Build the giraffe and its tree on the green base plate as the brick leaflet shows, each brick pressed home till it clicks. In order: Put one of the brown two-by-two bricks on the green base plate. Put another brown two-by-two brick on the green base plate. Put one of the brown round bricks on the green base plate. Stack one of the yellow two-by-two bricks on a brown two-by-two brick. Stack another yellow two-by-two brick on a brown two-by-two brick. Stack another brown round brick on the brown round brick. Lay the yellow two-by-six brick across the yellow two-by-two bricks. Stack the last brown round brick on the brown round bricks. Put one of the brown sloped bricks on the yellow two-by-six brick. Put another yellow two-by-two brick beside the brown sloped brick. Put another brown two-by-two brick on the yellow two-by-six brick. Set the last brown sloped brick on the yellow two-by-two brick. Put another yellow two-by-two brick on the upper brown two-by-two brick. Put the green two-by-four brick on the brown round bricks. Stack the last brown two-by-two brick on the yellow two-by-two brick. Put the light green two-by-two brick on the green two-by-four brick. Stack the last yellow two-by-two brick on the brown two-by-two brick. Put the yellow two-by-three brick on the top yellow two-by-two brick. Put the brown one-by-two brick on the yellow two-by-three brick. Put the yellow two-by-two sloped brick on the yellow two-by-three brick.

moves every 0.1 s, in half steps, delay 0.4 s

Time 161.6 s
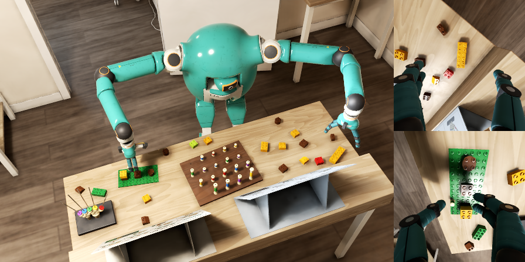C552 R408878502499600497523498403052t500465645i512534647m488533647e378805571 L642862518500600500576500436126t500575645i512426647m488426647e647811592

R593502548502488499500
R593504548502486499500
R593506548502486499500
R593508548502488499500
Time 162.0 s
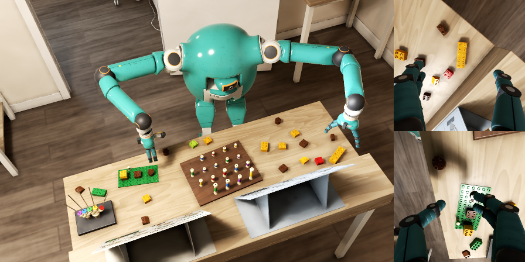C552 R428876513499600498533498406052t500465645i512534647m488533647e379805569 L642862518500600500576500436126t500575645i512426647m488426647e647811592

R593510548501488497500
R593512548502486499500
R593514548502486499500e564538430
R593516548500488500500
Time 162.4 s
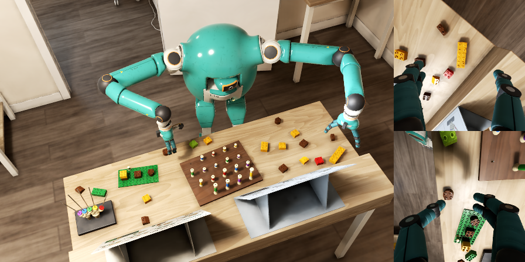C552 R445876522499600499541499409052t500465645i512534647m488533647e383810560 L642862518500600500576500436126t500575645i512426647m488426647e647811592

R591518548500488500500
R581520543502488499500
R568520535502490499500
R547520524
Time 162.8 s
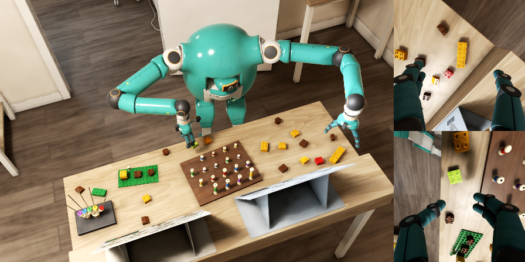C552 R468879534500600500551500414052t500465645i512534647m488533647e394819546 L642862518500600500576500436126t500575645i512426647m488426647e647811592

R529518515
R513510506499498498500
hold
R498500501500500500500
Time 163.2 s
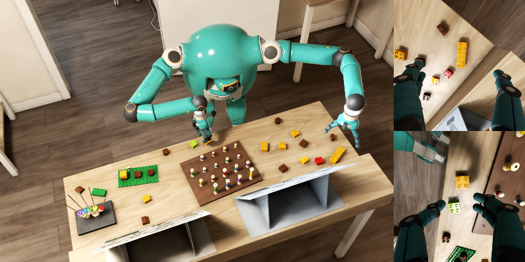C552 R486883543500600500558500418052t500465645i512534647m488533647e411828534 L642862518500600500576500436126t500575645i512426647m488426647e647811592

hold
hold
R506520498t500502500i500498500m500498500
R509540495t500505500i500496500m500496500
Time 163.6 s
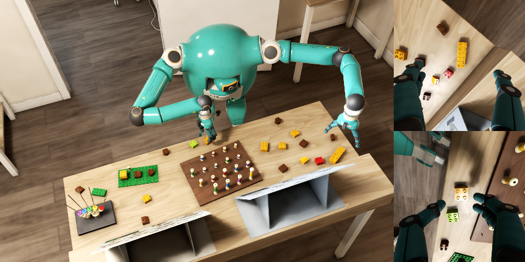C552 R489885545500600500559500419052t500465645i512534647m488533647e415831532 L642862518500600500576500436126t500575645i512426647m488426647e647811592

R507546495t500503500i500497500m500497500
R502540499500498500500t500504500i500495500m500495500
R500528500t500504500i500495500m500495500
R500516500i500495500m500495500
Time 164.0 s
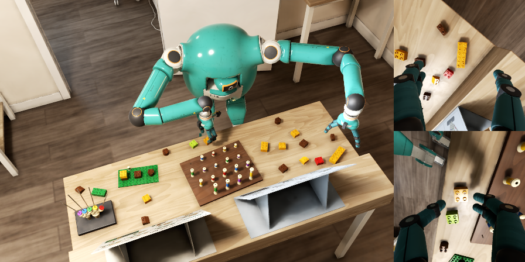C552 R490888545500600500559500419051t500466645i512533647m488533647e416832532 L642862518500600500576500436126t500575645i512426647m488426647e647811592

R500508500t500503500
Rt500511497i500492498m500492498
Rt500502500i500498500m500498500
Rt500508498i500493498m500493498
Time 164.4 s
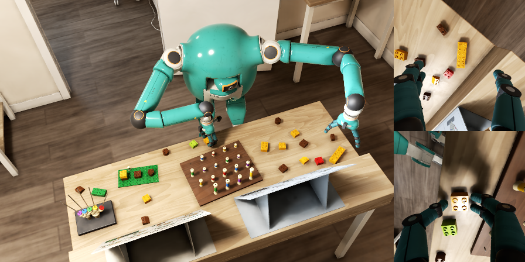C552 R491895544500600500559500419040t500471645i512528647m488528647e416837533 L642862518500600500576500436126t500575645i512426647m488426647e647811592

Rt500503500i500497500m500497500
Rt500516495i500488497m500488497
Rt500526489i500480493m500480493
Rt500529486i500477491m500477491
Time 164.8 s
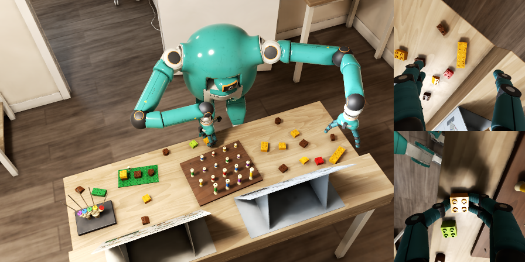C552 R491896544500600500559500419030t500476644i512524646m488523646e416837534 L642862518500600500576500436126t500575645i512426647m488426647e647811592

Rt500529486i500476491m500475491
Rm500475490
hold
hold
